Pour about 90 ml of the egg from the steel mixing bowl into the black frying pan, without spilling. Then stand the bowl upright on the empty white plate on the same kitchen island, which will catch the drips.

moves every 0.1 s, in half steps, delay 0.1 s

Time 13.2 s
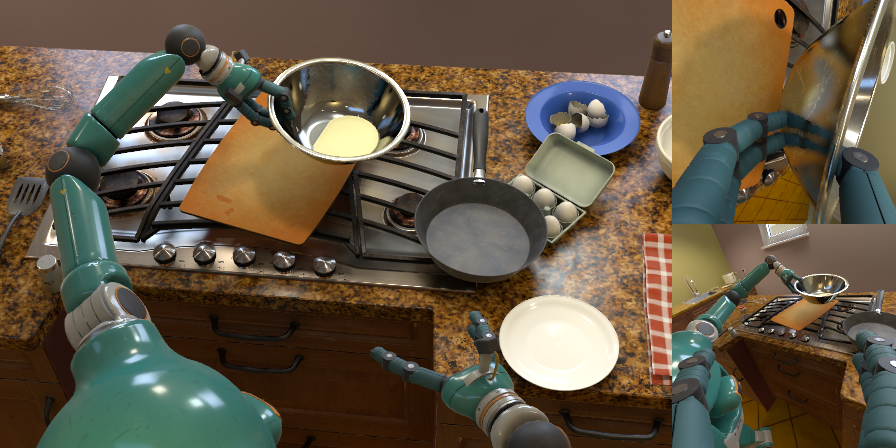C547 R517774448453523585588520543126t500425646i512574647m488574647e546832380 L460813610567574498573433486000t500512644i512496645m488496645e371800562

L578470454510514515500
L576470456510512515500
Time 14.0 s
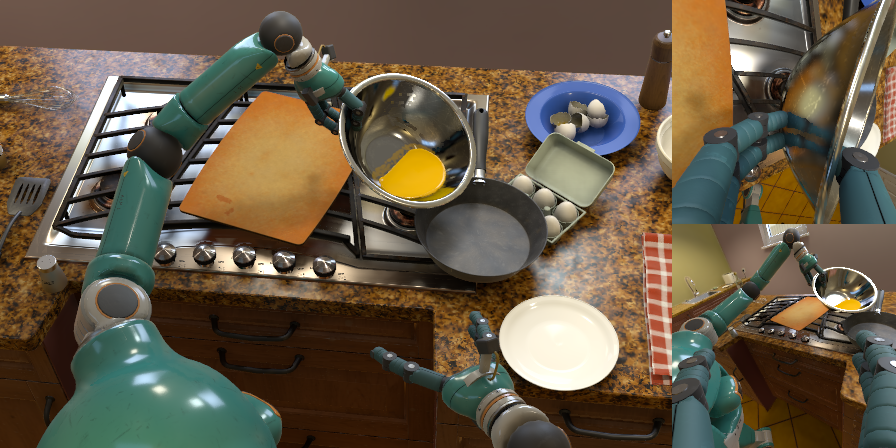C547 R517774448453523585588520543126t500425646i512574647m488574647e546832380 L492803591542591502585462463000t500512644i512497645m488496645e411792565

L544480468512506514500
L537480473511504512500
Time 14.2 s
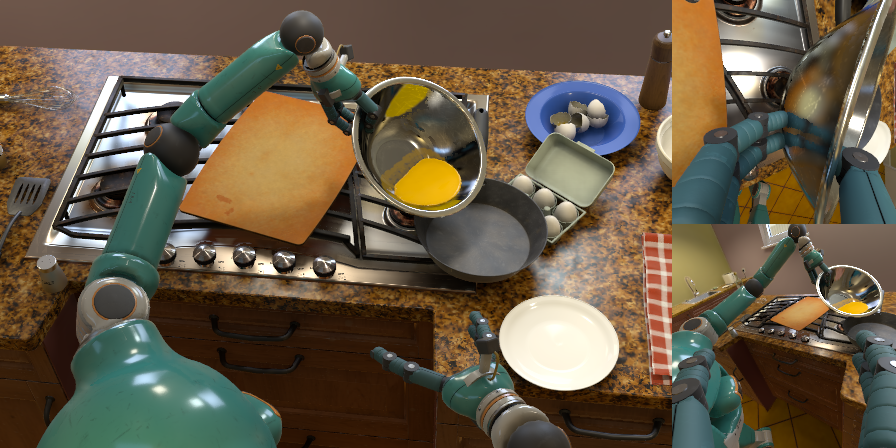C547 R517774448453523585588520543126t500425646i512574647m488574647e546832380 L496802588538592505586467460000t500512644i512497645m488496645e415791564

L533480478510504510500e544462480
L526482482510502510500e535462481
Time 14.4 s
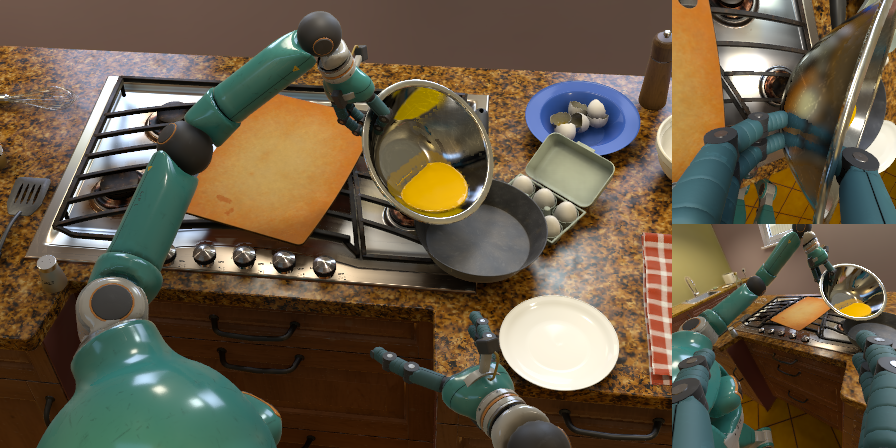C547 R517774448453523585588520543126t500425646i512574647m488574647e546832380 L501799585531595509587476457000t500512644i512497645m488496645e424785560

L519484485508502509500e528468484
L514492488507502507500e525478488
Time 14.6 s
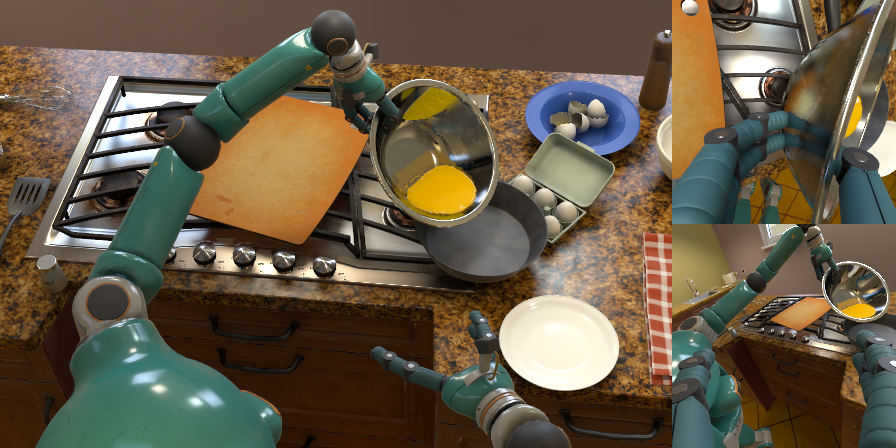C547 R517774448453523585588520543126t500425646i512574647m488574647e546833380 L503799583526596512588481456000t500512644i512497645m488496645e427782558

L510480490508500504500e518474488
L509488492506500505500e518476488
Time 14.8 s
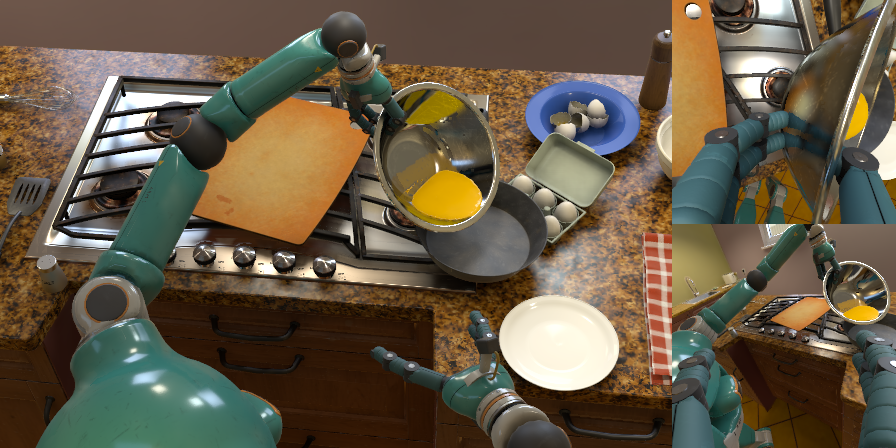C547 R517773448453523585588520543126t500425646i512574647m488574647e546832380 L504797583525596514588484455000t500512644i512497645m488496645e428780557

L509492492503500505500e517480489
L510482490504500502500e515476487
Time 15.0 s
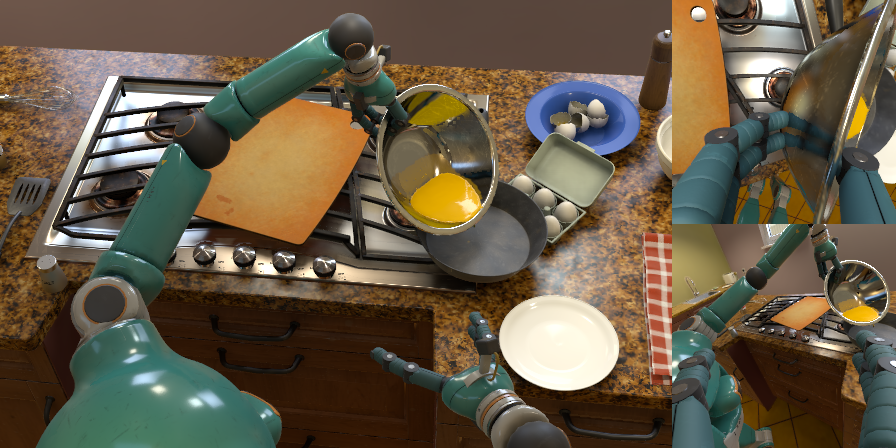C547 R517774448453523585588520543126t500425646i512574647m488574647e546832380 L505796582521596517588489455000t500512644i512498645m488496645e431777555

L507490493505500504500e514482488
L507486493505500504500e515480487
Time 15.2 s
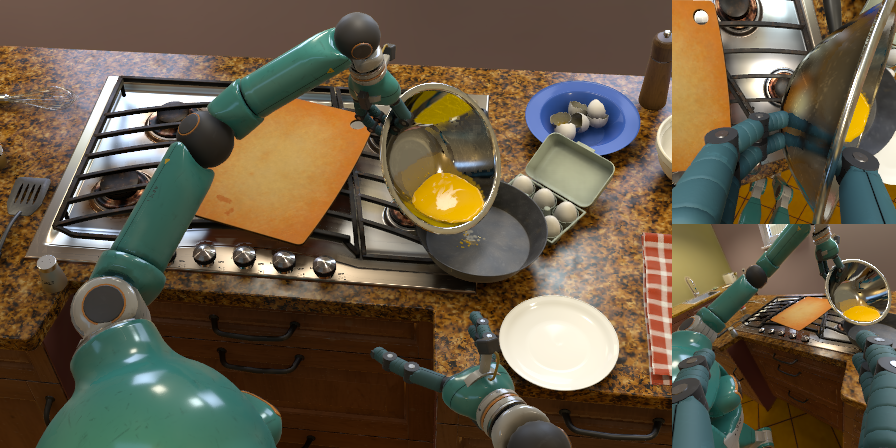C547 R517773448453523585588520543126t500425646i512574647m488574647e546833380 L506795581519597518589491455000t500512644i512497645m488496645e432776554

L509492492505500504500e515484487
Re503500501 L509492492505500504500e516484484
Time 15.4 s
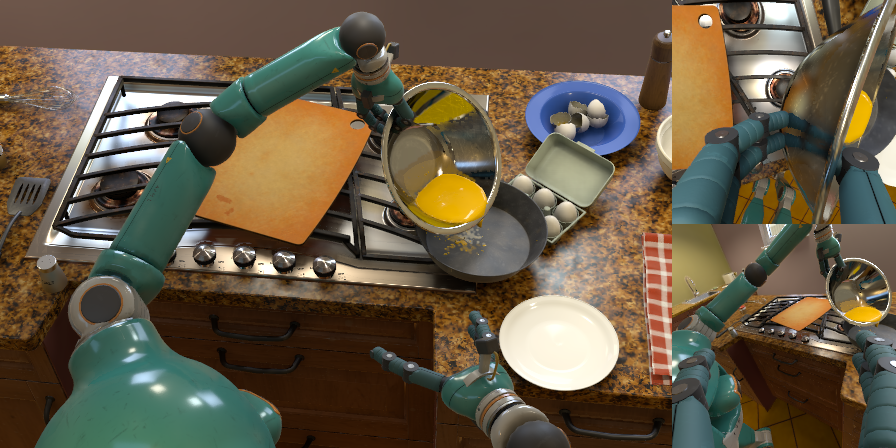C547 R517774448453523585588520543126t500425646i512574647m488574647e545833380 L507795580515597520589496454000t500512644i512498645m488496645e435774552

L509482492504500502500i500519489m500523486e514476485
L505498494503500505500e519492489
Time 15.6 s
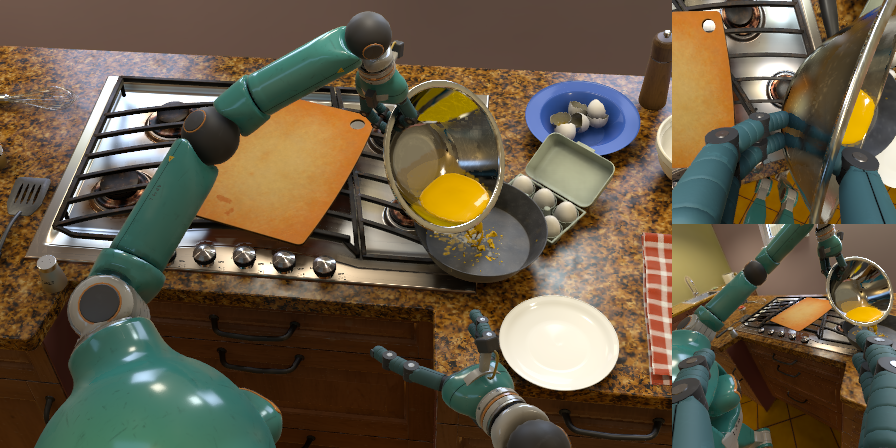C547 R517774448453523585588521543126t500425646i512574647m488574647e545833380 L508794579513597522589498454000t500512644i512498645m488496645e437772550

L507480493504500502500e514484485
L507490493503500501500
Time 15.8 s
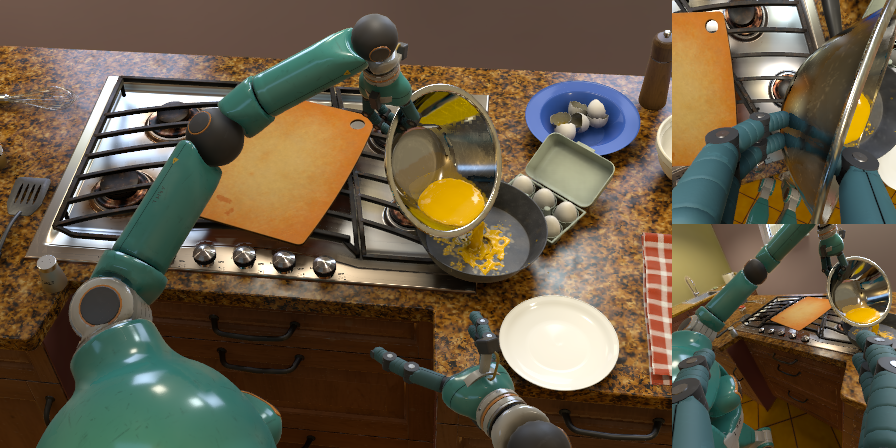C547 R517774448453523585588520543126t500425646i512574647m488574647e546832380 L508792579512596524589500454000t500512644i512498645m488496645e437771549

L505494497503500501500
L503494498
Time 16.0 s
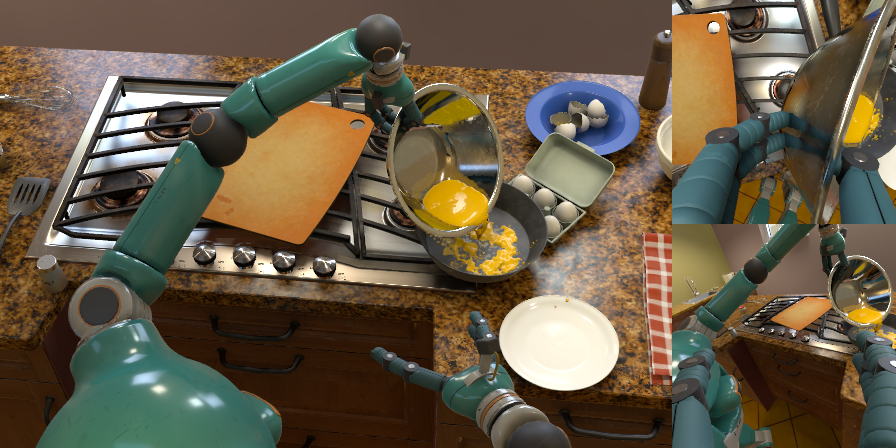C547 R517774448453523585588520543126t500425646i512574647m488574647e546832380 L509792578511596525589502454000t500512644i512498645m488496645e439770548

L502496499500500500500
hold
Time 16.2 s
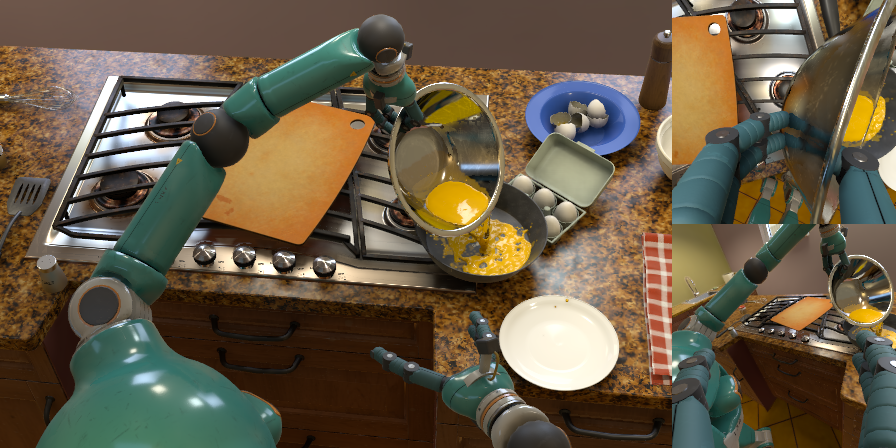C547 R517774448453523585588520543126t500425646i512574647m488574647e546833380 L509791578510596525589503454000t500512644i512498645m488496645e440769547

hold
hold
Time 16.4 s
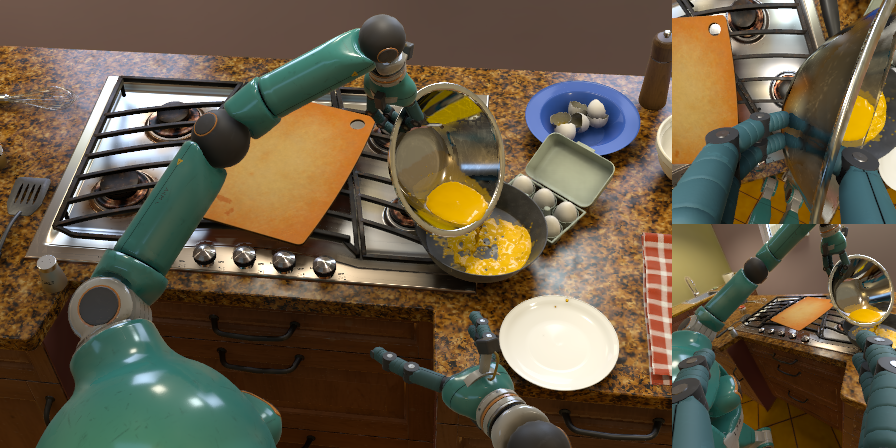C547 R517774448453523585588520543126t500425646i512574647m488574647e546833380 L509791578510596525589503454000t500512644i512498645m488496645e440769547

hold
hold
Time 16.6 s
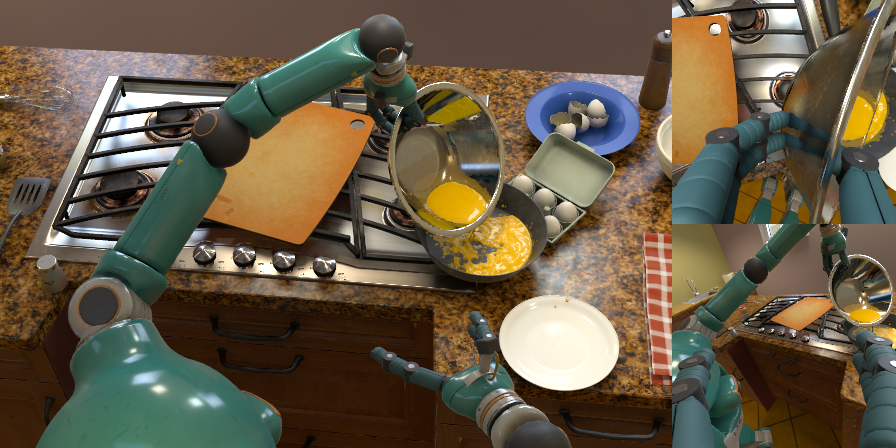C547 R517774448453523585588520543126t500425646i512574647m488574647e546833380 L509791578510596525589503454000t500512644i512498645m488496645e440769547

hold
hold
